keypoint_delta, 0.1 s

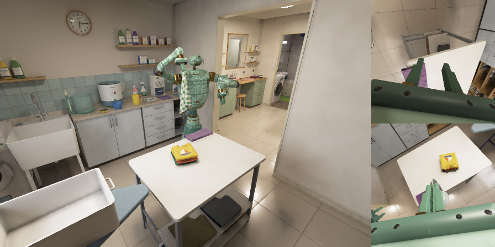R -21 170 1661, 22 74 -63, -94 0 -34, 2. L 402 548 1808, 13 90 -41, 31 -43 -85, 39. Base. Camera 1637, -1 40 92, 100 2 0

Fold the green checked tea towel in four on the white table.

R501500499495500499503500502 L500500500 B503546441
